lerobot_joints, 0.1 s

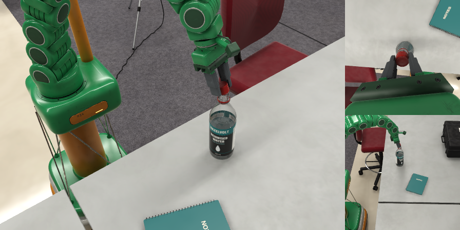R joints -36 7 8 21 -19 19 -155, 634 291 1078, 24 12 -96, 20 -98 -7, 34. Camera 1156 -167 1645, -62 36 -69, 56 83 -7
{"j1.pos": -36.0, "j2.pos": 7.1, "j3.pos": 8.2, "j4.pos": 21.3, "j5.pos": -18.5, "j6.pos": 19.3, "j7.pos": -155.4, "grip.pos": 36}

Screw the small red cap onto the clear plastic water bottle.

{"j1.pos": -36.6, "j2.pos": 7.6, "j3.pos": 8.5, "j4.pos": 20.5, "j5.pos": -18.4, "j6.pos": 20.4, "j7.pos": -156.0, "grip.pos": 0}
